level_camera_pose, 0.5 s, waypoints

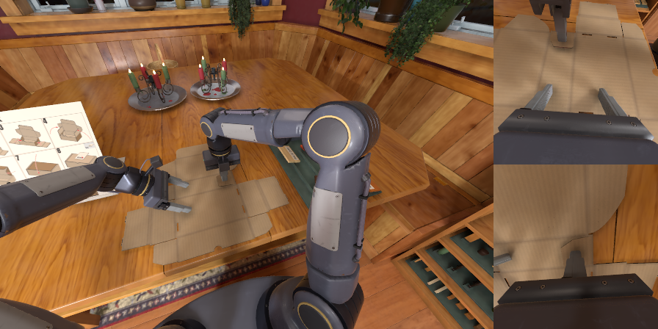R -80 503 423, 0 100 0, 96 0 29, 0. L -200 506 343, 65 73 20, 29 0 -96, 90. Base. Head -17 46. Camera 1298, 0 72 69, 100 0 0
R480626356500600500596500529000 L450626336565573520529500404090 B500500500 E500500

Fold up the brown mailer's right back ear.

R477610343500600500579500561045 L450629336564574519529500404090 E501500
